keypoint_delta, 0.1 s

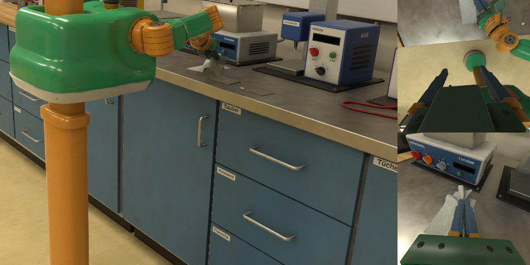R 80 369 1842, 36 49 79, 92 -2 -40, 3. L -130 167 1739, 0 100 0, 67 0 -75, 80. Camera 1265, 2 34 94, 100 -6 0

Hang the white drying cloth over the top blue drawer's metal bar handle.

R517463473484495508493495507 L498499498501500501501500501
